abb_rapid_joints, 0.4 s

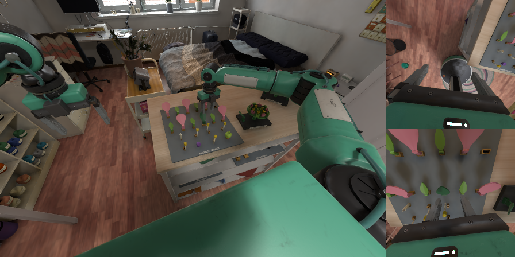R joints 86 51 -91 94 88 -88 39, 621 -299 955, -5 -1 -100, 9 -100 1, 48. L joints 103 46 -84 115 -75 101 -108, 503 192 1142, 0 0 -100, 0 -100 0, 110. Torso joints 652. Base. Camera 138 -18 1441, 60 -24 -76, -36 -93 1
T_ROB_R: MoveAbsJ [85.7,50.6,-90.8,94.4,88.3,-87.7,38.8], vmax, fine, tool0;
T_ROB_R: g_MoveTo 47.9;
T_ROB_L: MoveAbsJ [103.5,45.5,-83.5,115.2,-75.0,100.5,-108.5], vmax, fine, tool0;
T_ROB_L: g_MoveTo 110.0;
Set_torso [651.9];
Set_base [0.0,0.0,0.0];

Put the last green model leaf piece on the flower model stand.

T_ROB_R: MoveAbsJ [83.8,47.8,-90.7,92.8,87.5,-86.0,48.4], vmax, fine, tool0;
T_ROB_L: MoveAbsJ [103.5,45.5,-83.5,115.2,-75.0,100.5,-108.4], vmax, fine, tool0;
